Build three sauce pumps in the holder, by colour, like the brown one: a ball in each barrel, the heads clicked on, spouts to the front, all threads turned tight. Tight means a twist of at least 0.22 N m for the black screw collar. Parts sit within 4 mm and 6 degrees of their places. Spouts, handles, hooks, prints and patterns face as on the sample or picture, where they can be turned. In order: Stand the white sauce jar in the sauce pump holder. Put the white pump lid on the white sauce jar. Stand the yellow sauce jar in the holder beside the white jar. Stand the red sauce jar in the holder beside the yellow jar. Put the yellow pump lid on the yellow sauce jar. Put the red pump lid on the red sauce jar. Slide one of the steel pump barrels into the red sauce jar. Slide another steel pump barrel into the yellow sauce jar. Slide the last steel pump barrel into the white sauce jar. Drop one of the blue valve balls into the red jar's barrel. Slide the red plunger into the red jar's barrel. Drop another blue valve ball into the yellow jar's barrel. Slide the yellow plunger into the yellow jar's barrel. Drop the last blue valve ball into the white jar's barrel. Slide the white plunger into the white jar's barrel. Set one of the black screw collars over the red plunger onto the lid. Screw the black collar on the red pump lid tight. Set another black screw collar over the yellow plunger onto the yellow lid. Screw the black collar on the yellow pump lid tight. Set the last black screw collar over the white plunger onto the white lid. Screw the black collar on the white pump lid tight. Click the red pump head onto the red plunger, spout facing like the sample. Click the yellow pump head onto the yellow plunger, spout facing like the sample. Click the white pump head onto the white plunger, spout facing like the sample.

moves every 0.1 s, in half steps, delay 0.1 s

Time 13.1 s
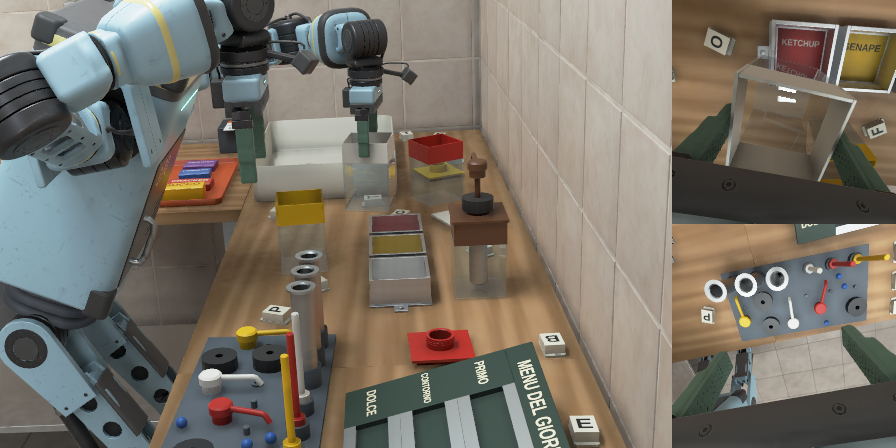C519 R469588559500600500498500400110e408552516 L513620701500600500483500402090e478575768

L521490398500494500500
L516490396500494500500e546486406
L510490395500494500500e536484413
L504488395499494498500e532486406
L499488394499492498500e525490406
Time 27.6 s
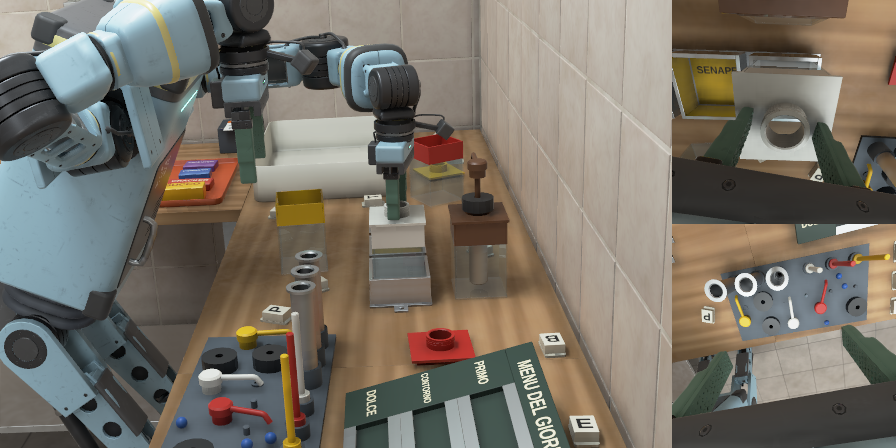C519 R469587559500600500498500400110e408552516 L521630641500600500477500403060e493577712

L492450508500496500500
L478440519500492500540
L459454539500490500540e499470554
L439480557500488500540e498478575
L429496566500488500528e497496584
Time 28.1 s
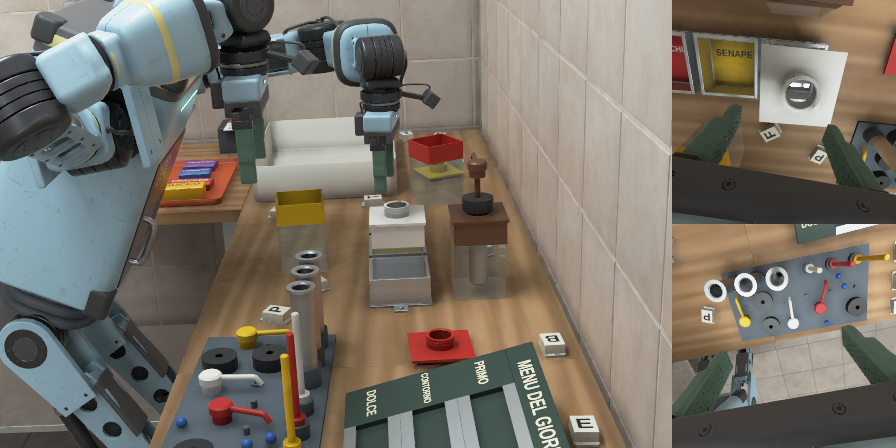C519 R469587559500600500498500400110e408552516 L513619648501600500485500401096e492570723

L427506566501488502500e495506576
L427508566501488502500e490502576
L427508566501488502500
L427506566501488502500
L427506566501488502500
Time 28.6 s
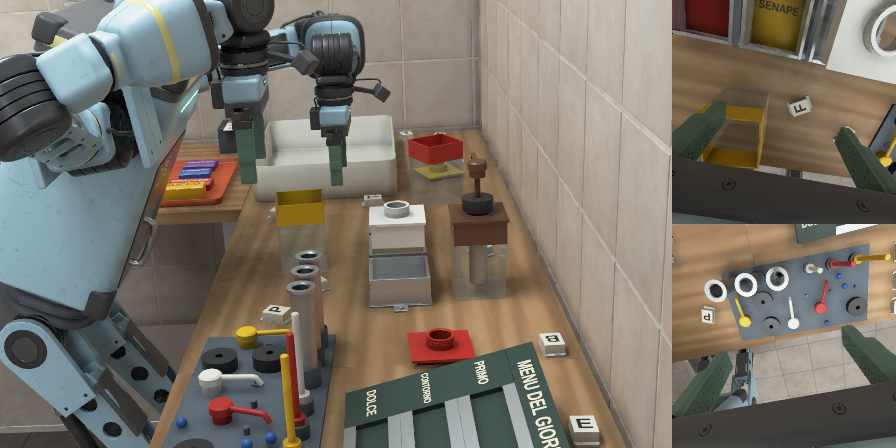C519 R469587559500600500498500400110e408552516 L493620667501600499496499400110e489571743

L432508561501488502500
L437508555502490501500
L452506543502492501500
L468504528501494502500
L485502513
